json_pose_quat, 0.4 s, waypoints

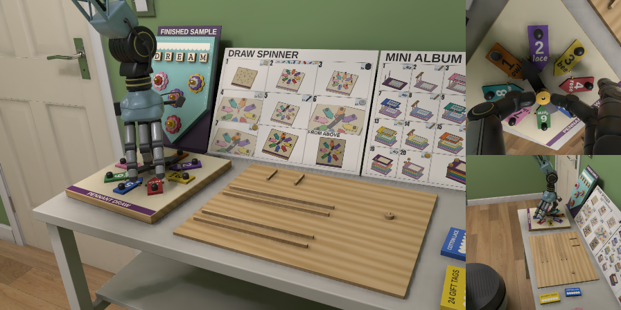R 711 -5 58, -10 -5 -99, -89 -45 11, 24, tips 0 -25 158, 30 107 170, 0 22 160, -30 105 171. Camera -135 -589 495, 84 36 -40, 36 -93 -8
{"arm": {"position": [0.711, -0.005, 0.058], "rotation": [0.048, 0.851, -0.523, -0.028], "gripper": 0.024, "thumb": [0.000, -0.025, 0.158], "index": [0.030, 0.107, 0.170], "middle": [0.000, 0.022, 0.160], "ring": [-0.030, 0.105, 0.171]}}

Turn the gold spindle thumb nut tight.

{"arm": {"position": [0.712, -0.006, 0.057], "rotation": [0.054, 0.992, -0.118, -0.005], "gripper": 0.036, "thumb": [0.000, -0.033, 0.158], "index": [0.030, 0.108, 0.170], "middle": [0.000, 0.029, 0.159], "ring": [-0.030, 0.109, 0.169]}}
